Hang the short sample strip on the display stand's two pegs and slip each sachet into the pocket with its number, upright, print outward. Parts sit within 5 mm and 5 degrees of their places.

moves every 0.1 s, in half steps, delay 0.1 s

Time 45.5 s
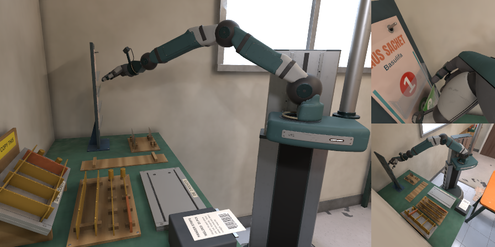C514 R405522538416546473470500595041t515508624i515586625m506543574e537474492

R512496503
hold
hold
R513516510502500497500t500498500i500502500
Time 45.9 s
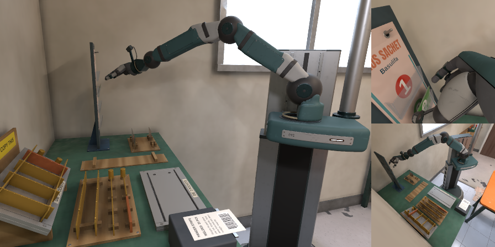C514 R408521539416547474471500596041t515508624i515585625m506543574e539471492

R528534523504502493500t500486500i500514500
R544550532506502490500t500485500i500512501
R554562538506502485500i500511500
R568572542508502482500
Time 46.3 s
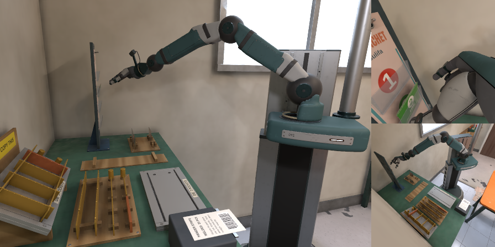C514 R414528543418552476472499596058t515497625i515597626m506543574e541471494

R577578543508502479500
R585580540506502478500
R589580538506502478500
R594578534506502478500
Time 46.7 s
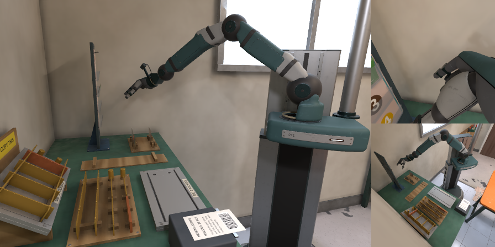C514 R430544552425564481473498596063t515493624i515599626m506543574e545469498

R596576530506502478500
R594576522505500480500
R588574516505500480500
R570572511503500483500
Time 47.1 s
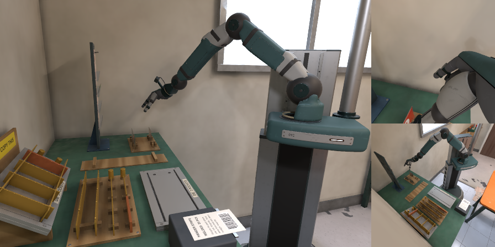C514 R450561558436575485474497596063t515493624i515599626m506543574e549467501

R550568506501500487500
R527562502
R509548501
R500528500
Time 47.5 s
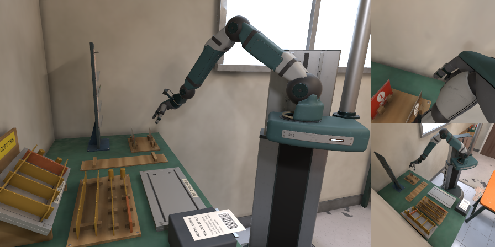C514 R461574559443581485473499596063t515493624i515599626m506543574e549470505

hold
hold
hold
R490512497499498497500
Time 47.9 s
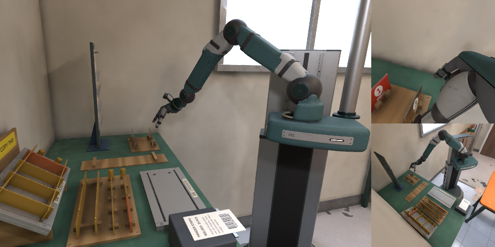C514 R462579559443581485473499596063t515493624i515599626m506543574e547472506

R480526495
R475532495498498499500
R478528494
R482524494499498502500
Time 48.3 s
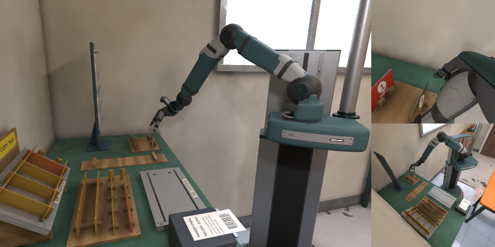C514 R458584558444581483472500596063t515493624i515599626m506543574e544476507

R484522495
R490514497
hold
hold
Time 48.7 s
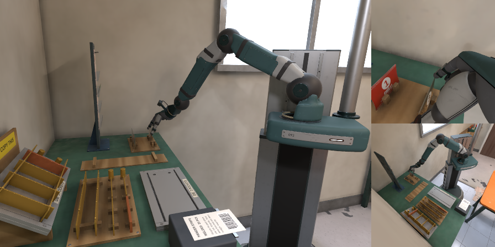C514 R455588557444581483471501596063t515493624i515599626m506543574e542480507

R500498500
hold
hold
R500498500
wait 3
Rt500512500i500491499
hold
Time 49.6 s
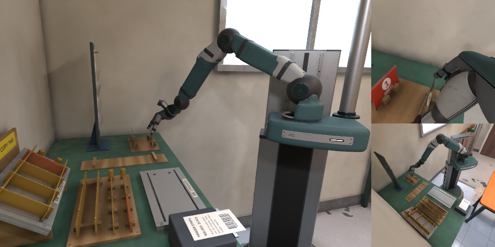C514 R455588557444581483471500596063t515493624i515599626m506543574e542480507

Rt500511500i500491499
Rt500499500i500502500
Rt500502500i500497501m500500499
Rt500504501i500494502m500500497
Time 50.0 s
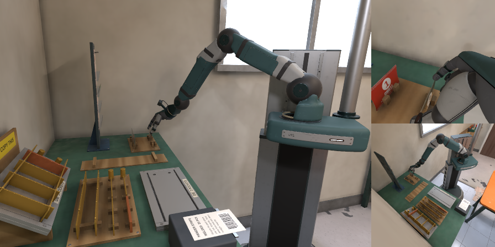C514 R455588557444581483471500596051t515502624i515592625m506543574e542480507

Rt500507501i500493501
Ri500494500m500500497
Rt500507500m500500497
Rm500500497
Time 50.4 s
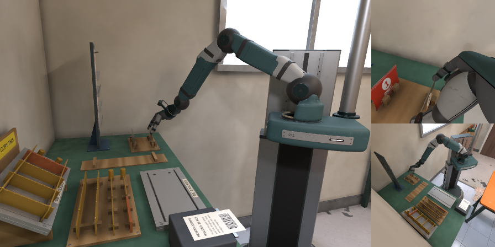C514 R455588557444581483471500596050t515502625i515591626m506544571e542480507

Rm500500497
Rt500506500m500500497
hold
Rm500500497
hold
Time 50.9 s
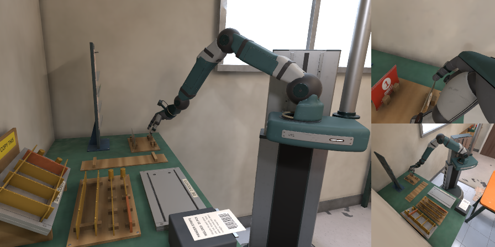C514 R455588557444581483471500596050t515503624i515591625m506544567e542480507

hold
R500482500
R500460500
R496440500
R486430496500500504500
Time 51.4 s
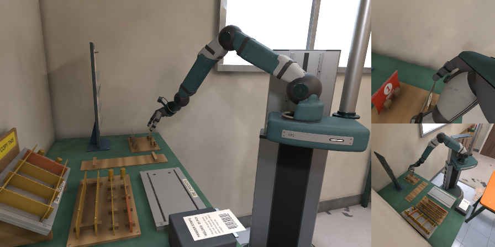C514 R455583557444581483471500596050t515503624i515591625m506544565e543477506

R463424492498502511500
R442422485497502517500
R424418479496502523500
R417418475496502527500
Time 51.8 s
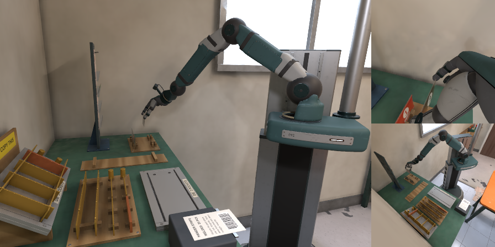C514 R445566555436575482472499596050t515503624i515591625m506544565e545471502

R415414467494502531500
R417414463492502530500
R421418461491500527500
R425426461492498525500
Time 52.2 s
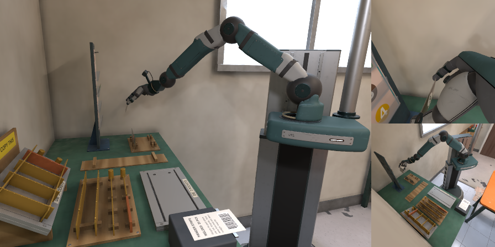C514 R427547549422559480474498596050t515503624i515591625m506544565e543471498

R428442465493498519500
R433460468494496515500
R442480476
R455494483498496503500
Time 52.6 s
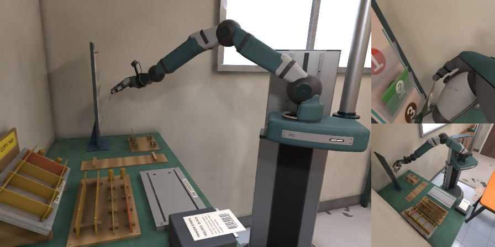C514 R412536541416548476472500596050t515503624i515591625m506544565e538474494

R476498490
R493500496
hold
hold
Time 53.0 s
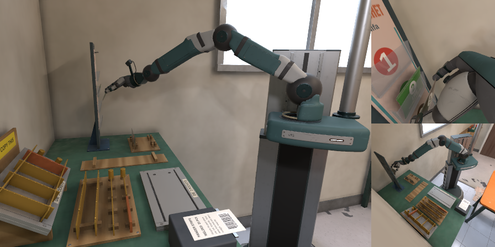C514 R407536540416547474471500596050t515503624i515591625m506544565e535478494

R489502496501500503500
R478506490500498504500
R478516490500498500500
R486522496501498494500
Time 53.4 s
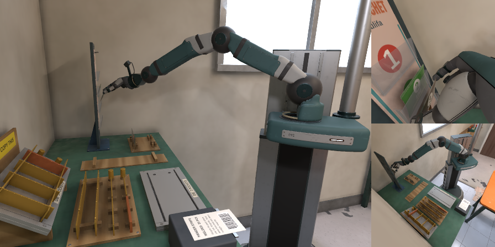C514 R404537538415546473470500595050t515503624i515591625m506544565e534480494

R491528499502498492500
R490528497501498494500
R489528496500498496500
R490524497501498498500
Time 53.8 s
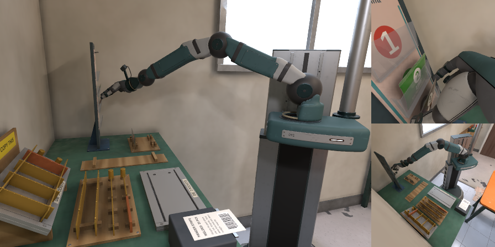C514 R402543538418550472468500595050t515503624i515591625m506544565e531485494

R496516500
hold
hold
hold
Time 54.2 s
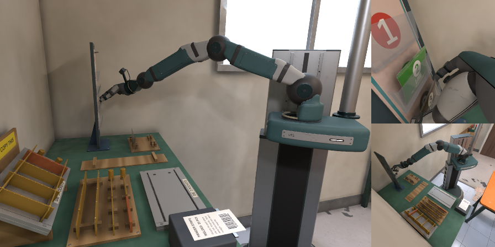C514 R401545537419551472468500595050t515503624i515591625m506544565e530488494

Rt500503500i500497500
Rt500501500i500500501
Rt500498500i500502500
Rt500496500i500504500
Rt500491500i500508499m500500502
